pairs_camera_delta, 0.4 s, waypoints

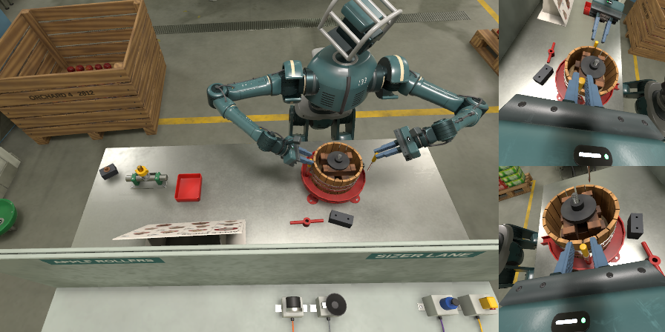R 243 -32 1114, 85 29 44, 1 82 -57, 30. L 475 -47 1007, -79 35 50, -3 -84 54, 12. Base. Camera 1116, -5 -55 -84

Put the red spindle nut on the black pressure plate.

R: position x=-17 y=+0 z=-39 rotation rx=+0.0 ry=-4.6 rz=+3.2 grip=+24 | L: position x=+3 y=-49 z=+5 rotation rx=+0.0 ry=+0.5 rz=+0.6 grip=-12 | base forward=+0 left=+0 turn_left=+0.0
